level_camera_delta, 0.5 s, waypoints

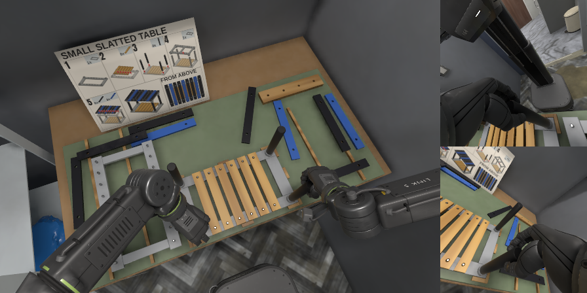R 240 649 158, -1 100 -1, -6 1 100, 17, tips 10 22 104, 20 51 105, 5 53 105, -8 34 48, -18 34 43. L -55 648 44, 1 100 1, -78 0 63, 17, tips 16 -22 104, 20 -52 105, 5 -52 105, -8 -36 47, -18 -35 43. Base. Camera 847, 2 92 38, 100 -2 0

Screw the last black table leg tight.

R503498500502521498485t507519494i499489497m499487494r500500500l500501499 L500498500499521501485t496479493i499508497m500509496r500500500l501501501
